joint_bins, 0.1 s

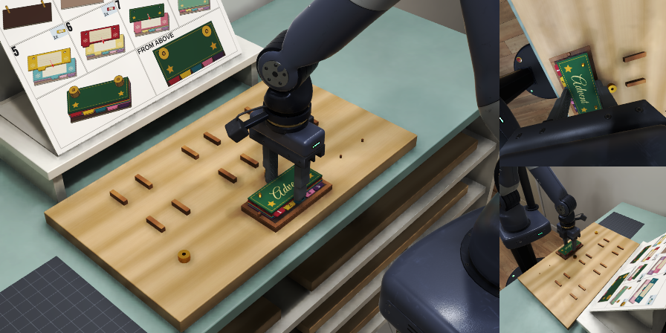R joints -26 33 108 0 38 104, 389 158 60, 1 0 -100, 98 20 1, 49. Torso joints 539. Camera -330 701 843, 64 -43 -64, -57 -82 -2

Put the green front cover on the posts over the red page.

128 128 128 128 128 128 100 128
